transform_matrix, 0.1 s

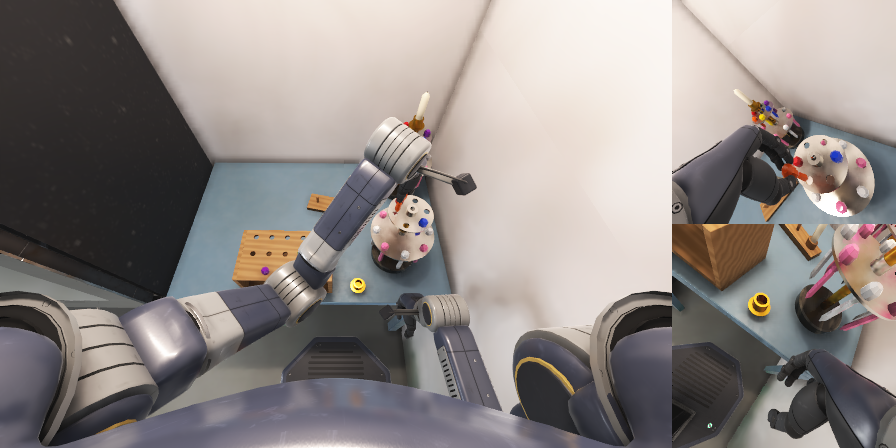R 213 -191 63, -42 1 -91, 91 0 -42, 41, tips 15 19 124, 24 75 126, 7 74 125, -10 40 66, -22 39 60. L 448 -153 345, 0 0 -100, -87 50 0, 13, tips 15 -32 124, 24 -61 125, 6 -61 125, -10 -43 56, -22 -42 51. Base. Head 0 59. Camera 100 -1 786, 52 0 -86, 0 -100 0
right matrix: 0.005 0.907 -0.421 0.213 1.000 -0.002 0.007 -0.191 0.006 -0.421 -0.907 0.063; gripper: 0.041; thumb: 0.015 0.019 0.124; index: 0.024 0.075 0.126; middle: 0.007 0.074 0.125; ring: -0.010 0.040 0.066; little: -0.022 0.039 0.060
left matrix: -0.499 -0.867 0.003 0.448 -0.867 0.499 -0.002 -0.153 0.000 -0.003 -1.000 0.345; gripper: 0.013; thumb: 0.015 -0.032 0.124; index: 0.024 -0.061 0.125; middle: 0.006 -0.061 0.125; ring: -0.010 -0.043 0.056; little: -0.022 -0.042 0.051
base: 0.000 0.000 0.000
head: 0.000 1.028

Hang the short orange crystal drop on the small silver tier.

right matrix: 0.005 0.907 -0.421 0.213 1.000 -0.002 0.007 -0.191 0.005 -0.421 -0.907 0.063; thumb: 0.015 0.018 0.124; ring: -0.010 0.040 0.065; little: -0.021 0.039 0.059
left matrix: -0.499 -0.867 0.003 0.448 -0.867 0.499 -0.002 -0.152 0.000 -0.003 -1.000 0.343; gripper: 0.001; thumb: 0.016 -0.044 0.121; index: 0.023 -0.055 0.123; middle: 0.006 -0.055 0.123; little: -0.021 -0.041 0.051
